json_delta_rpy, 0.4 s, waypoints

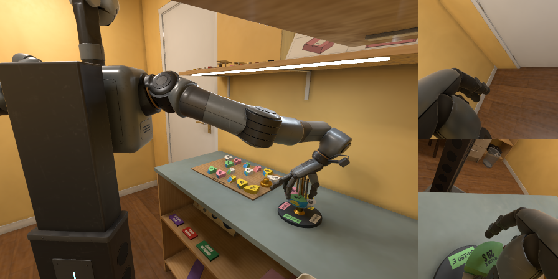R 119 -675 106, -2 -6 -100, 17 98 -6, 88, tips 17 20 123, 28 97 125, 6 153 101, -17 100 121. L 416 443 408, 0 -1 -100, -100 -1 0, 96, tips 17 13 122, 29 -106 123, 6 -107 125, -18 -107 121. Base. Camera -580 -383 495, 97 6 -25, 6 -100 -1

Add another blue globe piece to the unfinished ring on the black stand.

{"right": {"position": {"x": 0.0, "y": 0.1, "z": 5.1}, "grip": 0.91, "thumb": {"thumb_x": -0.3, "thumb_y": 0.1, "thumb_z": -0.4}, "index": {"index_x": 0.1, "index_y": 0.3, "index_z": 0.3}, "ring": {"ring_x": 0.0, "ring_y": -2.0, "ring_z": 0.0}}, "left": {"position": {"x": -0.1, "y": 0.3, "z": -0.1}}}
